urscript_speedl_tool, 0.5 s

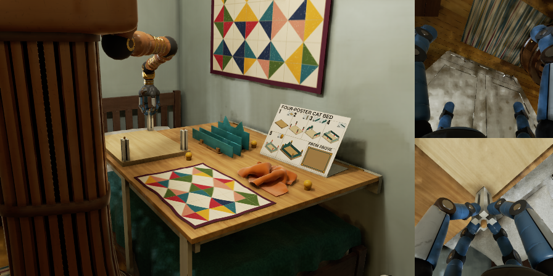R -359 501 2223, 0 100 0, -54 0 84, 24, tips 0 -22 177, 21 0 179, 0 22 178, -22 0 178. L -1023 605 1888, 0 100 0, 98 0 20, 195, tips 0 110 179, 110 0 179, 0 -110 179, -110 0 179. Base. Camera 645, 0 29 96, 100 -2 0

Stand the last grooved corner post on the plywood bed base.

speedl(in_tool([0.001, 0.001, 0.012, 0.00, 0.00, 0.00]), a=5) # right
rq_move(244) # right
set_thumb([0.000, 0.000, 0.000]) # right
set_index([0.000, 0.000, 0.000]) # right
set_middle([0.000, 0.000, 0.000]) # right
set_ring([0.000, 0.000, 0.000]) # right
speedl(in_tool([0.000, 0.000, 0.000, 0.00, 0.00, 0.00]), a=5) # left
rq_move(0) # left
set_thumb([0.000, 0.000, 0.000]) # left
set_index([0.000, 0.000, 0.000]) # left
set_middle([0.000, 0.000, 0.000]) # left
set_ring([0.000, 0.000, 0.000]) # left
set_base([0.000, 0.000, 0.000])
